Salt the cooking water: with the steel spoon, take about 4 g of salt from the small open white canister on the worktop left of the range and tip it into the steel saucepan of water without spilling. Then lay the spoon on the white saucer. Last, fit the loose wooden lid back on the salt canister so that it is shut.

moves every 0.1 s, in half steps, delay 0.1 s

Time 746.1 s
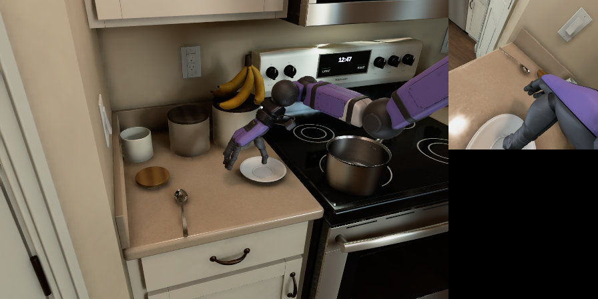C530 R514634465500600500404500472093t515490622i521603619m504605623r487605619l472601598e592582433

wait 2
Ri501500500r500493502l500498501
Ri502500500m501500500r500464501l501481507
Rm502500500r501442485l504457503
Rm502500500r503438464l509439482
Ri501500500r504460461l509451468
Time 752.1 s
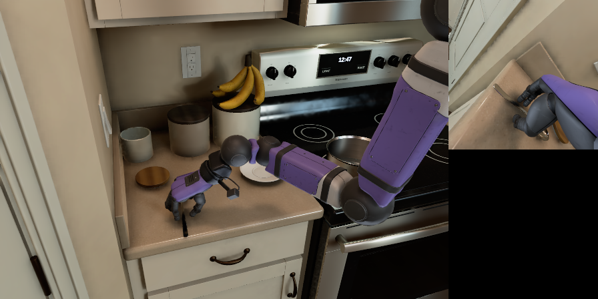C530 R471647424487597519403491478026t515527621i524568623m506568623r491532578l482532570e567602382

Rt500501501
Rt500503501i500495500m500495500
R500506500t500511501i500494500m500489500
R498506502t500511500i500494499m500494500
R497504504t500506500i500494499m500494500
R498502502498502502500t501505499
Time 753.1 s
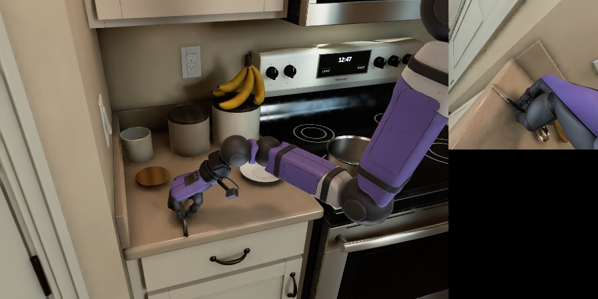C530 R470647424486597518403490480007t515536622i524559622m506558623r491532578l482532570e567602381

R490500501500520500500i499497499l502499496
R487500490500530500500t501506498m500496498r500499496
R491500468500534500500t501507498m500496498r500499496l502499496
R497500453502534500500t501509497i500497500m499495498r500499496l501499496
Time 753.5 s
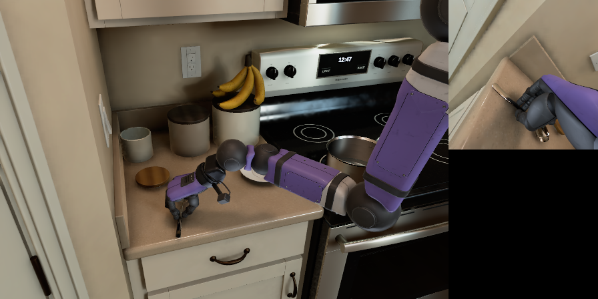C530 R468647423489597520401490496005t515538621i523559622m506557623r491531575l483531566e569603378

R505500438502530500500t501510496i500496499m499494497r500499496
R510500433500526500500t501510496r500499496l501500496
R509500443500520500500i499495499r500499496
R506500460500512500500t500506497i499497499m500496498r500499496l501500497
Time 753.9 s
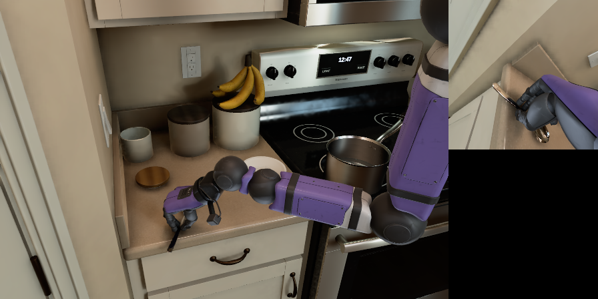C530 R469647411494597522402490517004t515538621i524559622m506556623r492529570l483530561e577604370

R503500480500506500500t500506498r500499496l500500498
Rm500496499r500500496
R500500500i500498500l500501499
Rm500497499
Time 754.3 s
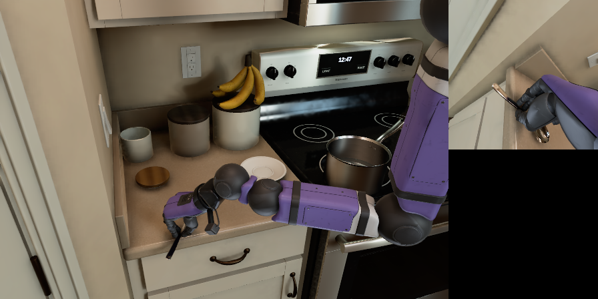C530 R470647407495597522403490520004t515538622i523558622m506556623r492529566l483530558e579604370

Rt500506498i500499500r500501498l501501501
Rt500505499l501500502
Rt500503499i500499500m500498499r500500499l500500501
Rt500501500i500499500m500499500r500499500l500499500
Rt500499500i500501500m500501500l500500499
Rt500497500i500502501m500503500
Rt500496500i500504501m500504500
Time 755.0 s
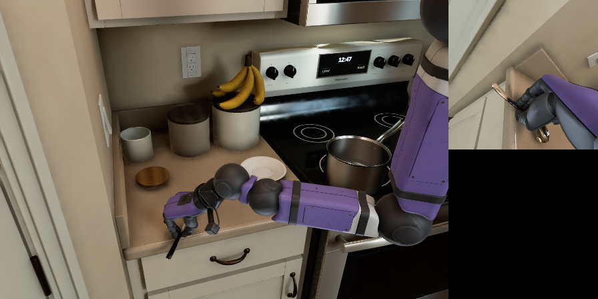C530 R470647407495597522403490520006t515537622i523559622m507557623r492529566l483530558e579604370

Rt500493500i500506501m500508500r500501502l500500502
Rt500484500i500512501m500514500r499501506l500501505
Rt500483500l500499507
Rt500483500i500507500r500500506l500501508
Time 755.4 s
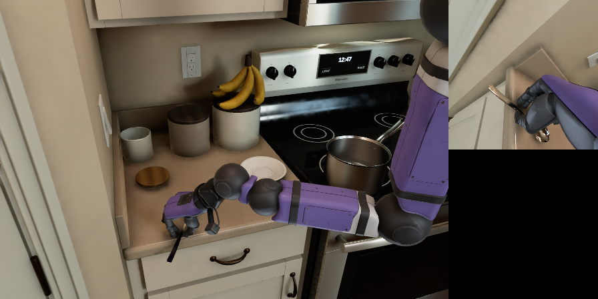C530 R470647407495597522403490520019t515531621i523566623m507566623r492529568l483531559e579604370

Rt501488500m500502500r500500505l500500504
Ri500501499r500501503l500501503
Rr500501502l500501502
Rt500499500i500500499r500502503l500501505
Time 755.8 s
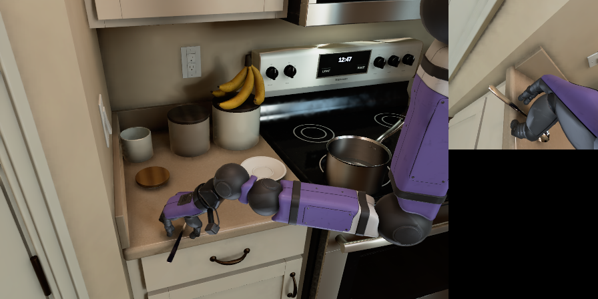C530 R470647407495597522403490520042t515516621i523573624m507573623r492529575l482531566e579604370

Rt500501501
Rt500503501l500501502
Rt500504501l500501501
Rt500505500
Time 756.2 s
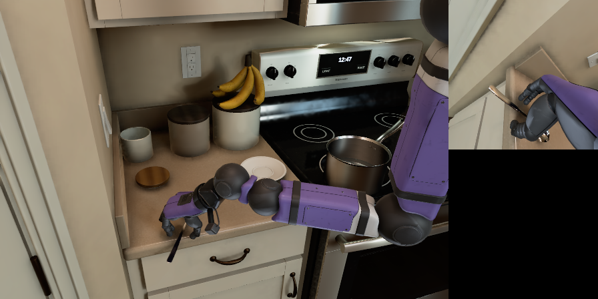C530 R470647407495597522403490520042t515516622i523573623m507573623r492531578l482532570e579604370

Rt500505500l500500501
Rt500506500
Rt499507500
hold
Rt499508499
hold
Rt500507499
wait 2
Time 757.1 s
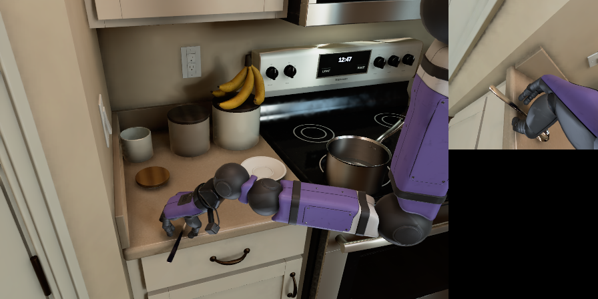C530 R470647407495597522403491521035t515523622i523573623m507573623r492531578l482532570e579604370

hold
R498500502
R498494502
R498484500t500502499
R500470498502500502500t500498500
R503462496503500507500t500497500
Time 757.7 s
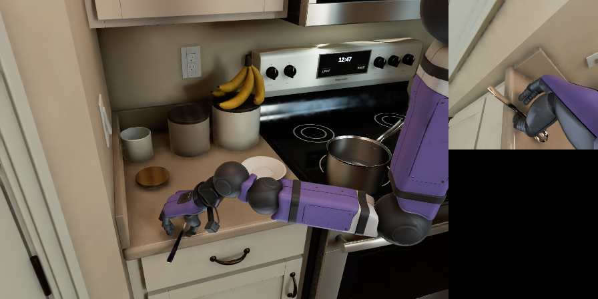C530 R470645407495597522403490521031t515526621i523573623m507573623r492531578l482532570e579604370

R505460495504498511500t500497501
R510466489507496519500
R512472486508496527500
R516478484509496532500t500499500
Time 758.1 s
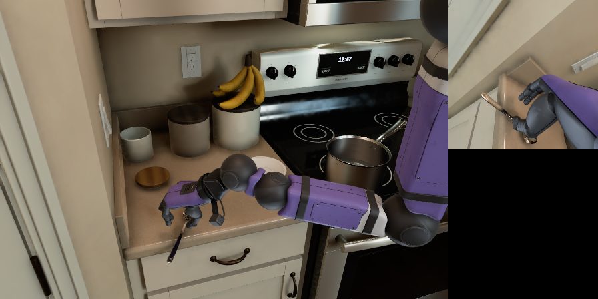C530 R471637406486596525404481519034t515523622i523573623m507573623r492531578l482532570e584603369

R515480484511496534500
R515482482511496534500
R513482482511494534500
R513480484511494536500
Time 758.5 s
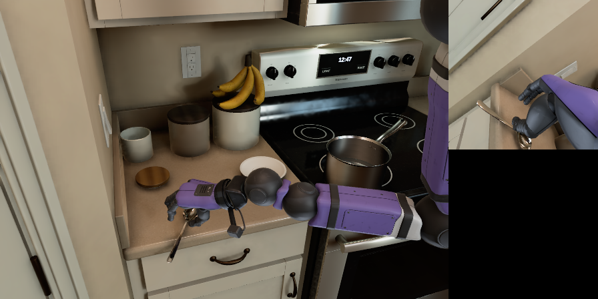C530 R473632403463587532411457513035t515522622i523573623m507573623r492531578l482532570e597601366

R515482484511496536500
R515482484511496534500
R513482484511496534500
R513482484511496534500
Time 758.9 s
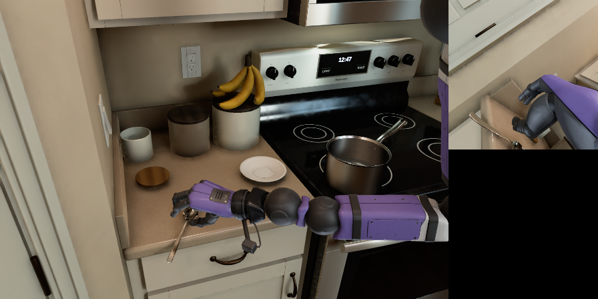C530 R475627399441572536424435506035t515522622i523573623m507573623r492531578l482532570e607599364

R513482484511494536500
R511482483511494536500
R511482483511496534500
R511482483511496534500
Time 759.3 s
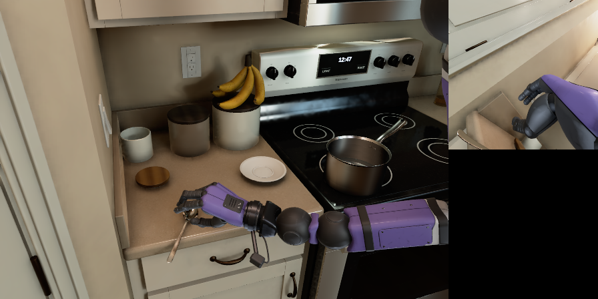C530 R477622396423551539444417497035t515522622i523573623m507573623r492531578l482532570e611597365

R512482486511494534500
R510482485511494534500
R510482485511496534500
R508484485511496534500
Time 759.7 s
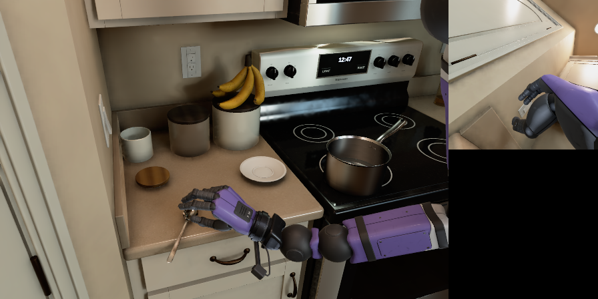C530 R480618392412527539466407489035t515522622i523573623m507573623r492531578l482532570e609598365

R508486487508496529500
R505488491505496521500
R503494494504498513500
hold
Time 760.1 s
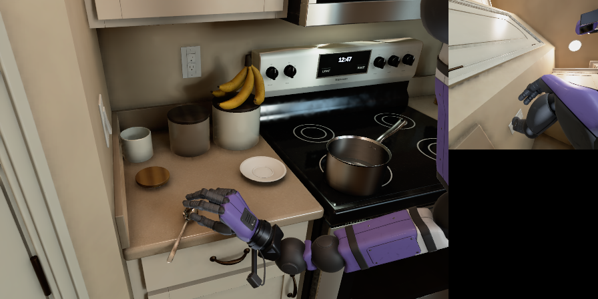C530 R481614389407504537488402482035t515522622i523573623m507573623r492531578l482532570e604600366

hold
hold
hold
R500506500
R500518500e502518500
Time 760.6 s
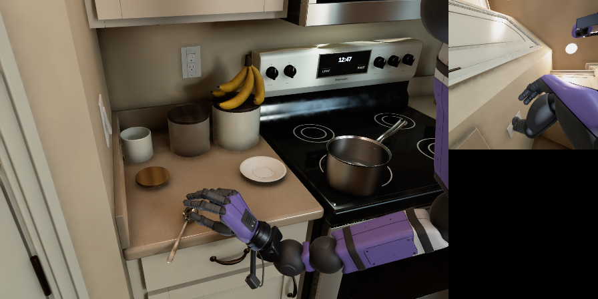C530 R481613389407503537489402481035t515522622i523573623m507573623r492531578l482532570e604600366

R500532500e502536498
R502544500e502544500
R500552500e496544501
R500552498e496544501
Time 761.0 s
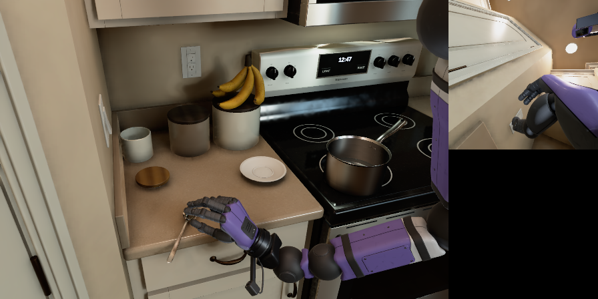C530 R481620389407503537489402481035t515522622i523573623m507573623r492531578l482532570e604606366

R500544500e498542500
R500540500e500540500
R500538500e500540500
R500540500e500540500
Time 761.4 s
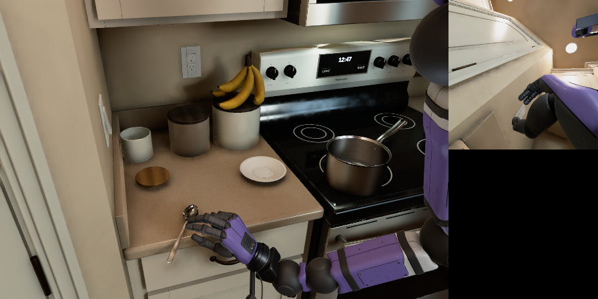C530 R481631389407503537489402481035t515522622i523573623m507573623r492531578l482532570e603617366

R500540500e500540500
R500540500e500540500
R500538500e500540498
R500532500e504540499
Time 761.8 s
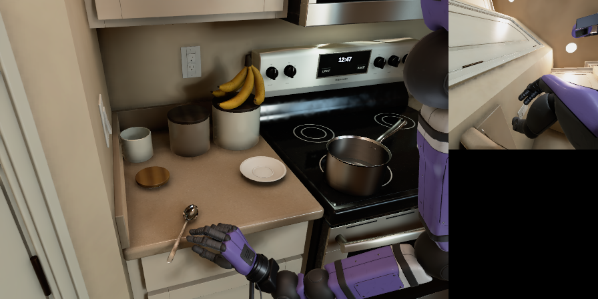C530 R481639389407503537489402481035t515522622i523573623m507573623r492531578l482532570e603624366

R500518500e507532497
hold
hold
hold
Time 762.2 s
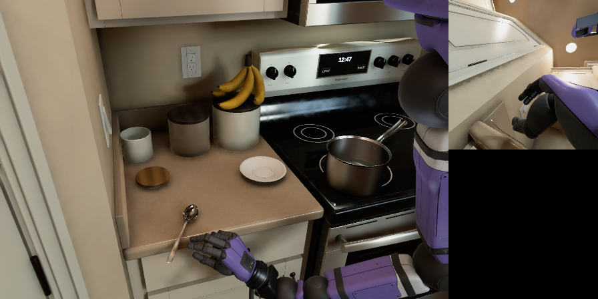C530 R481643389407503537489402481035t515522622i523573623m507573623r492531578l482532570e604630366

hold
R500502500
R496506499
R490516501498500502500
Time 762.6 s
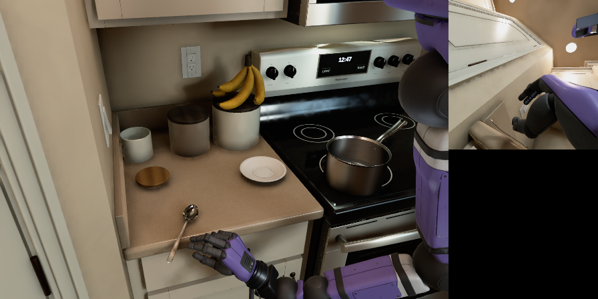C530 R481644389407503537489402481035t515522622i523573623m507573623r492531578l482532570e603630366

R481528503496498501500
R473540506494498501500
R466538511494500501500
R464524511496500501500
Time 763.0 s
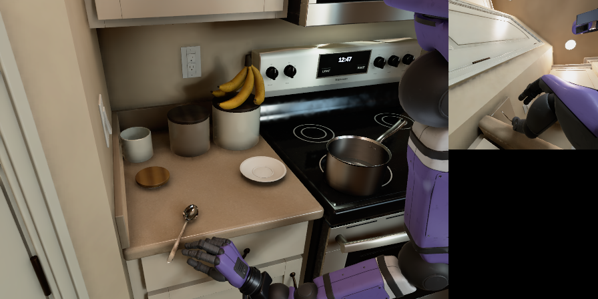C530 R477650390407503536491402484035t515522622i523573623m507573623r492531578l482532570e597632368

R468514511
R472508512498500500500
R474502510
R481500507
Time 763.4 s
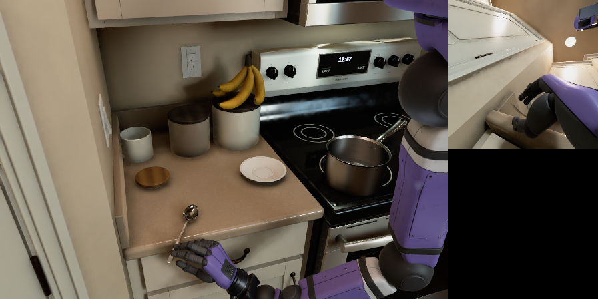C530 R470653392407503536491401486035t515522622i523573623m507573623r492531578l482532570e588633369

R489500504
hold
hold
hold
R500502502t500505500i500496500m500494500
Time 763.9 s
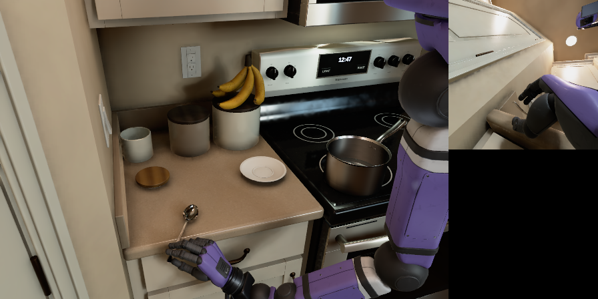C530 R468653393407503536491401486035t515522622i523573623m507573623r492531578l482532570e586633369

R498502502
Rt500505500i500496500m500494500
Rt500504500i500496500m500494500
Rt500504500i500496500m500494500
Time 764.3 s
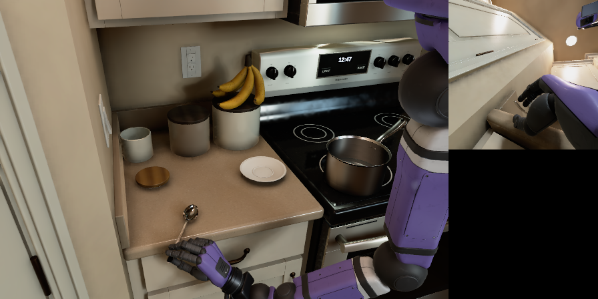C530 R468653393407503536491401486025t515527622i523568623m507567623r492531578l482532570e585634369

Rt500504500i500496500m500494500
Rt500505500i500495500m500494500
Rt500505500i500495500m500494500
Rt500505500i500496500m500494500
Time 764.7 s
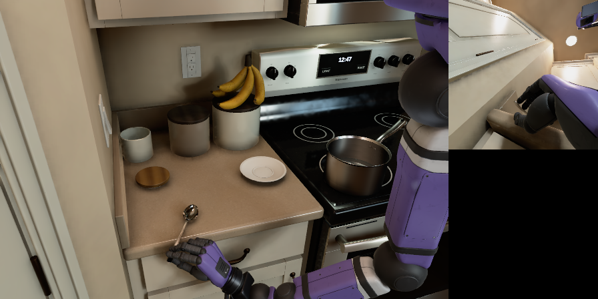C530 R468653393407503536491401486014t515532622i523563623m507559623r492531578l482532570e585634369

Rt500504500i500496499m500494499
Rt500504500i500496499m500499499
Rt500505500
Rt500505500i500501500
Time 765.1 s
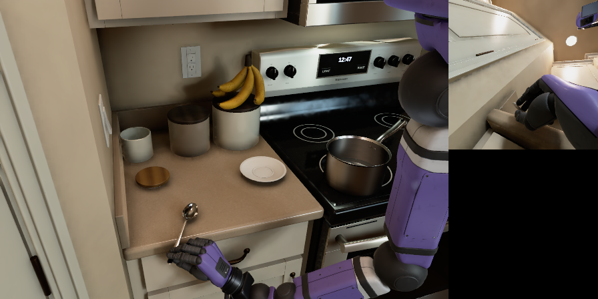C530 R468653393407503536491401486004t515537622i523558622m507555623r492531578l482532570e585634369

Rt500505500
Rt500504500
Rt500500499
Rt500503499i500504501m499498499
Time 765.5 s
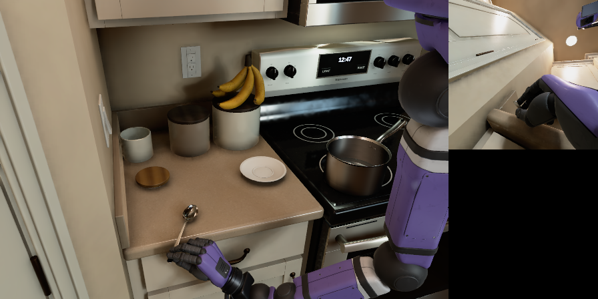C530 R468653393407503536491401486002t515541623i523559622m507557623r492531578l482532570e585634369

Rt501509496i500501500m499494498r500499497l501500499
Rt502516493i499497499m499491496r500499496l501499496
Rt502518492i499493498m499490495l502499496
R500494500498500500500t502515493i499495499m499489495r500499496l502499496
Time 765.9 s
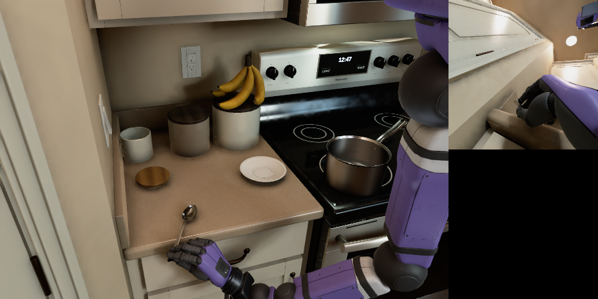C530 R468653393407503536491401486000t515544621i523559622m506557623r492531576l482532568e585634369

R500486500496500501500m499488494r500499496l502499496
R502476500491500503500r500499496l501499496
R502466500490500502500r500499496l501499496
R502460500487500504500r500499496l500500497
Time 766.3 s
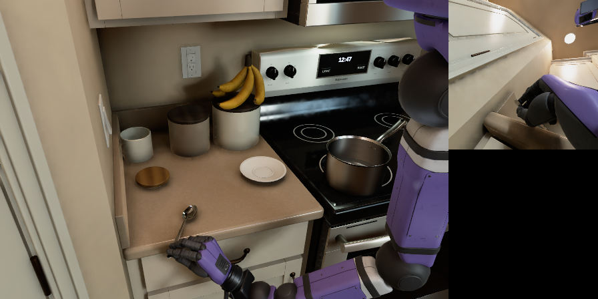C530 R468650393407504536492401490000t515544621i523559622m505557623r492530572l484530563e587633369

R500460500487500504500r500499496l500500497
R498468500490500502500i500495499r500499496
R500480500494500501500t501513494m500490495r500499496l500500498
R500490500496500501500
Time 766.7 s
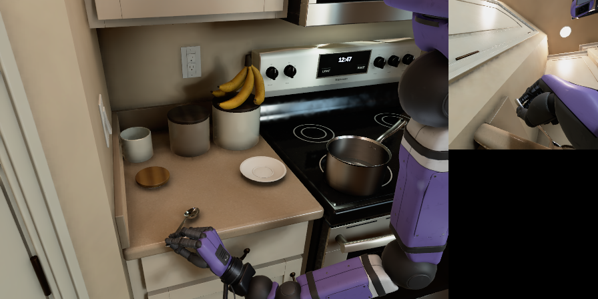C530 R468642393407505535494400499000t516544621i523560622m505556623r492528568l483530559e590633370

Ri499494498r500500497l500501499
hold
hold
R500492502t500513494r500501497l501500500
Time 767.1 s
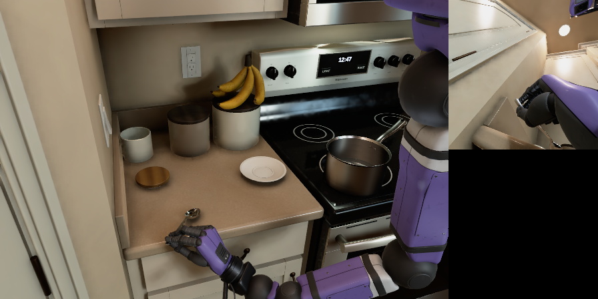C530 R468641393407505535494400500000t516544621i523560622m505555622r492528566l483531557e590633370

R497484504
R497476510
R494468511
R496472512t499513494i499492498m500492496
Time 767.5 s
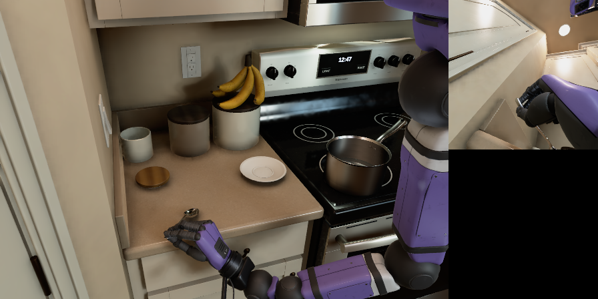C530 R467637395407505535494400500000t516544621i523561622m505555622r493529564l483531557e591633369

R497482508
R499492504
R500496500502500500500
hold
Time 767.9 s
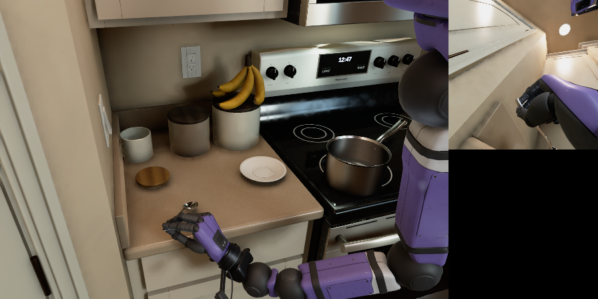C530 R466634396407505535494400500000t516544621i523560622m506555622r493529564l483531557e592633369

hold
R492494511496500501500
R486486526490500502500
R473472547483498504500
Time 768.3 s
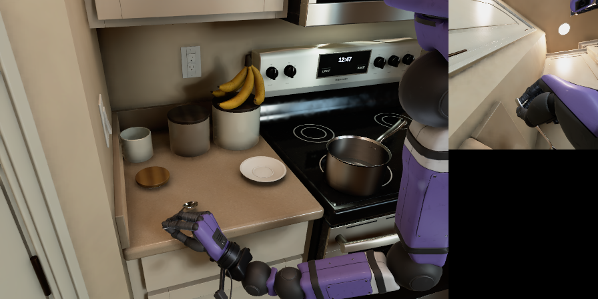C530 R465633398407505535495400502000t516544621i523560622m506555622r493529564l483531557e592633368

R467464562479496503500t498512495
R461458573475498504500
R460456577473498504500
R458456577473496504500
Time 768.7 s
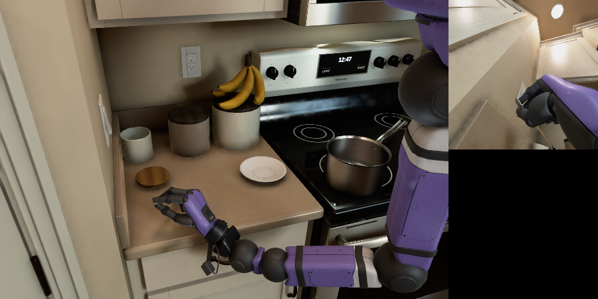C530 R458625411406508532498402518000t515544621i523560622m506555622r493529564l483531557e585634368

R458456577473498504500
R458456577473498504500
R458456577473498504500
R458456577475498504500
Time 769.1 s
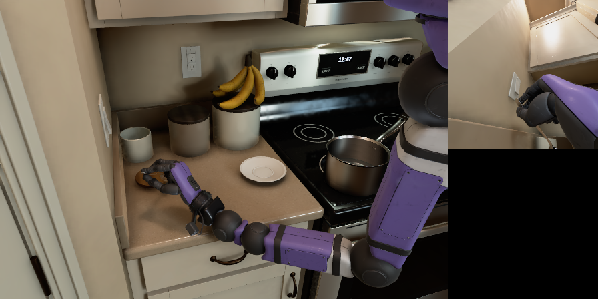C530 R449616428405511528500407538000t515544621i523560622m506555622r493529564l483531557e574634372

R458456577475498504500
R458456577479498503500
R458456577486498502500t498512494m500493497
R459456575490500501500
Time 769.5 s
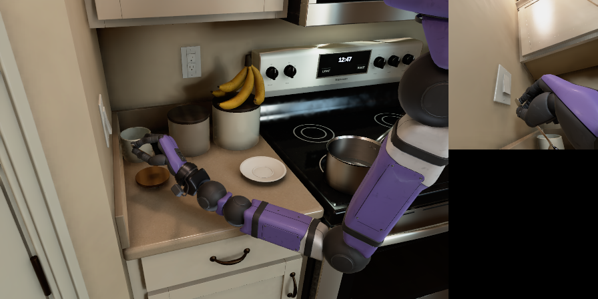C530 R438606446404513524502416554000t515544621i523560622m506555622r493529564l483531557e558631381

R458456577492500501500
R459456575492500501500
R458456577492500501500
R459458575490498502500
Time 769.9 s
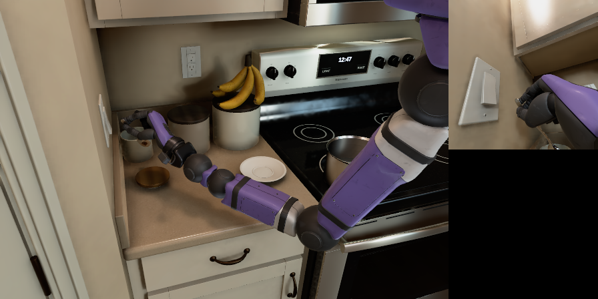C530 R430597461404513523503419559000t515544621i523560622m506555623r493529564l483531557e548627389

R460458577490500502500
R461458573492500501500
R462460565492500501500
R472470550
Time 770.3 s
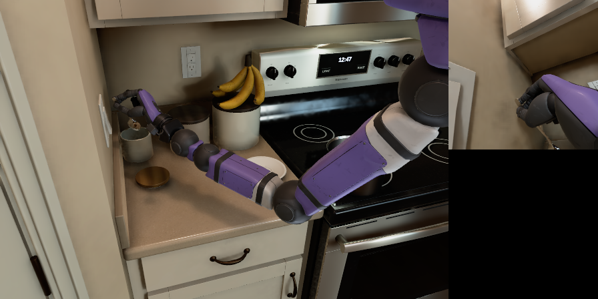C530 R421588477403513521503423564000t515544621i523560622m506555623r493529564l483531557e537618401

R483482532496500499500
R494492515
hold
R500500500
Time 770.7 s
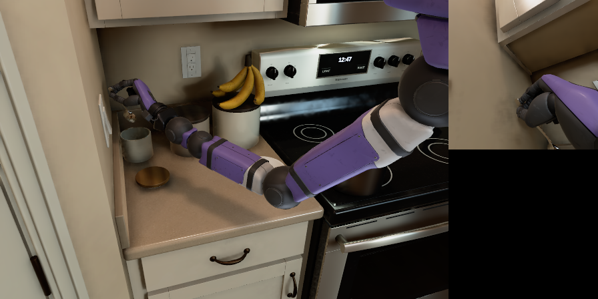C530 R418585483403514520503425566000t515544621i523559622m506555623r493529564l483531557e531612407

hold
hold
R500506500498502502500
R500514502493504503500
R497528504489508506500
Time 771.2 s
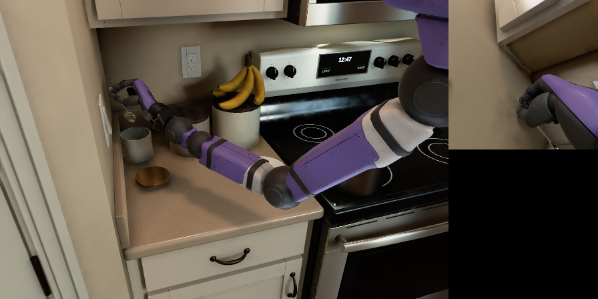C530 R418586483403513521505426567000t515544621i523559622m506555623r493529564l483531557e531613406

R499536508487510508500
R499542508484512510500
R499544510484512510500
R499546508487508506500
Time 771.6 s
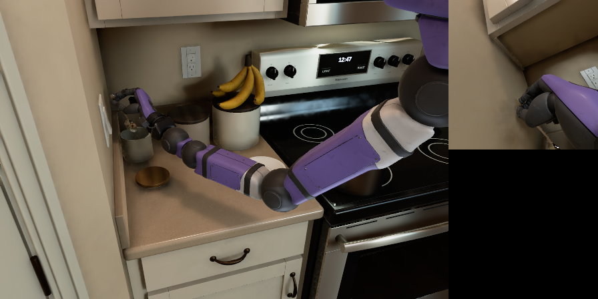C530 R417594485404510527514434574000t515544621i523559622m506555623r493529564l483531557e528612403

R501548506489504504500
R503548507491502503500
R501544506491500503500
R501534504
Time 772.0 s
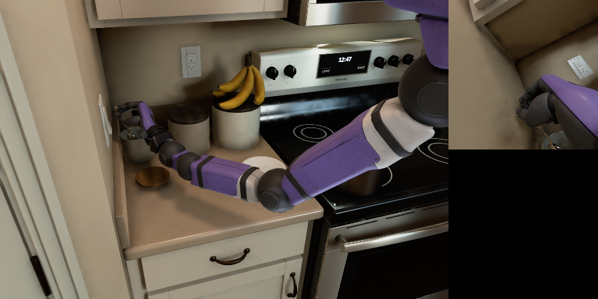C530 R418603486405509529518440578000t515544621i523559622m506555623r493529564l483531557e527612403

R500522502
R500510502498500500500
hold
hold
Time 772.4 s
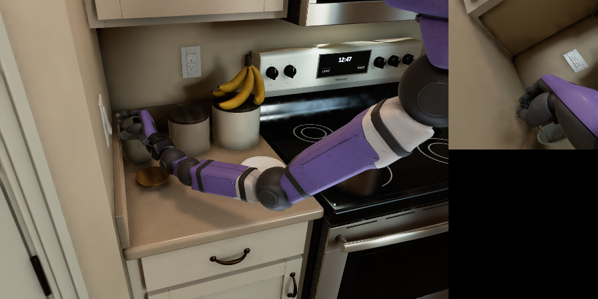C530 R418608487405509529519442580000t515544621i523559622m506555623r493529564l483531557e527611403

hold
R500502500
R500506500
R500512500
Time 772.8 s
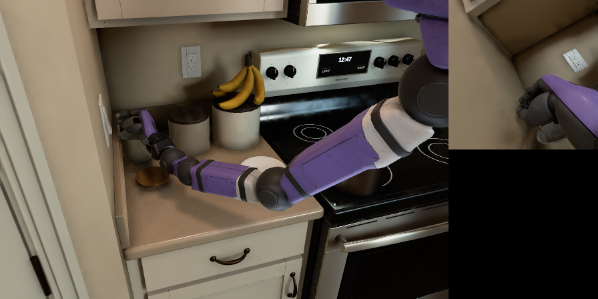C530 R418608487405509529519443580000t515544621i523559622m506555623r493529564l483531557e527611403

R500514502500498498500
R500516502505496497500
R500518500511496494500
R498518498517496492500
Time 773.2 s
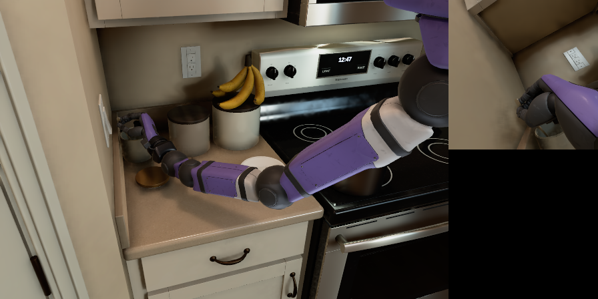C530 R418612487404510527516440579000t515544621i523559622m506555623r493529564l483531557e527610404

R499516496524496491500
R500516498526496490500
R500518500524494487500
R498516500524494487500
